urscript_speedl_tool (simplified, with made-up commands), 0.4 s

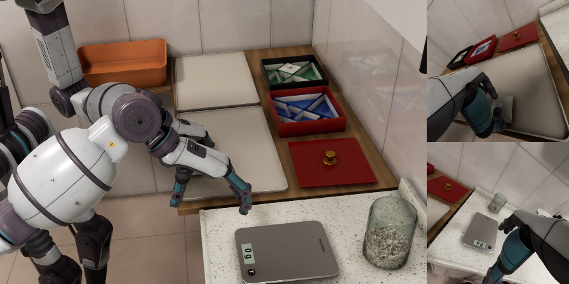R -49 660 717, 0 100 0, 99 0 -10, 119, tips 21 -14 152, 30 130 154, 6 130 154. L -109 835 1077, 0 100 0, -82 0 -57, 11, tips 24 -36 133, 26 -80 135, 9 -55 93. Base. Camera 864, -4 58 81, 100 6 0

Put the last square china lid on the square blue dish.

right: speedl(in_tool([0.000, 0.000, 0.000, 0.00, 0.00, 0.00]), a=5)
right: rq_move(0)
right: set_thumb([0.000, 0.000, 0.000])
right: set_index([0.000, 0.000, 0.000])
right: set_middle([0.000, 0.000, 0.000])
left: speedl(in_tool([0.002, 0.002, 0.045, 0.00, 0.00, 0.00]), a=5)
left: rq_move(249)
left: set_thumb([0.000, -0.005, 0.000])
left: set_index([0.003, 0.015, 0.000])
left: set_middle([0.000, 0.000, 0.000])
set_base([0.000, 0.000, 0.000])
